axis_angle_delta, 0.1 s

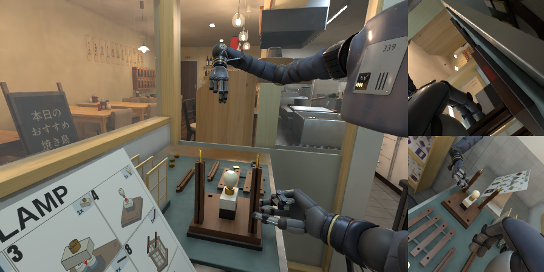R 451 -369 315, 0 0 -100, -1 100 0, 36, tips 15 22 125, 24 72 125, 6 72 126, -10 41 65, -22 39 59. L 372 84 96, 98 -20 -4, 20 98 7, 15, tips 16 -32 124, 24 -62 126, 6 -61 124, -10 -43 56, -22 -42 51. Base. Camera 482 520 380, 4 -97 -24, -100 -5 2

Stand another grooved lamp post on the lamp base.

right position: 0.0 0.0 0.0; gripper: 3.6; thumb: 0.0 0.0 0.0; ring: 0.0 0.0 0.0; little: 0.0 0.0 0.0
left position: 0.0 0.0 -0.4; rotation: 0.94 0.20 0.27 0.1; gripper: 0.0; thumb: 0.1 -2.0 -0.7; index: -0.2 1.1 -0.4; middle: 0.0 0.8 -0.3; ring: 0.0 0.0 0.0; little: 0.1 0.0 0.1
base: 0.0 0.0 0.0
